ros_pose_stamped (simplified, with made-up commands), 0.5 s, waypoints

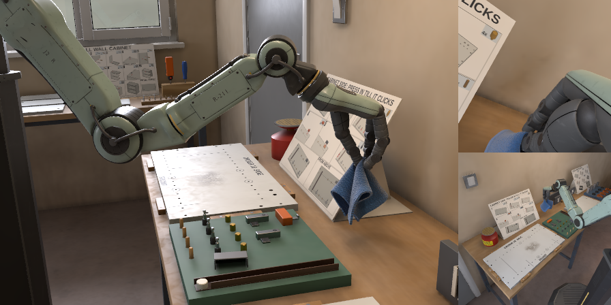R 702 319 154, 17 9 -98, 87 46 19, 0, tips 20 46 150, 28 64 151, 5 62 150, -16 59 146. Base. Camera 1021 -616 457, -54 79 -28, 83 55 -4
pose: {position: {x: 0.7021, y: 0.3194, z: 0.1537}, orientation: {x: 0.513, y: 0.853, z: 0.083, w: 0.048}}
gripper: {position: 0.0000}
thumb: {thumb_x: 0.0195, thumb_y: 0.0458, thumb_z: 0.1499}
index: {index_x: 0.0277, index_y: 0.0640, index_z: 0.1513}
middle: {middle_x: 0.0051, middle_y: 0.0615, middle_z: 0.1503}
ring: {ring_x: -0.0160, ring_y: 0.0588, ring_z: 0.1457}
base: {forward: 0.0000, left: 0.0000, turn_left: 0.000}

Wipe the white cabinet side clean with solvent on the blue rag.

pose: {position: {x: 0.5856, y: 0.3336, z: 0.1824}, orientation: {x: 0.455, y: 0.879, z: 0.126, w: 0.064}}
thumb: {thumb_x: 0.0243, thumb_y: 0.0846, thumb_z: 0.1322}
index: {index_x: 0.0256, index_y: 0.0388, index_z: 0.1403}
middle: {middle_x: 0.0061, middle_y: 0.0511, middle_z: 0.1449}
ring: {ring_x: -0.0160, ring_y: 0.0587, ring_z: 0.1457}
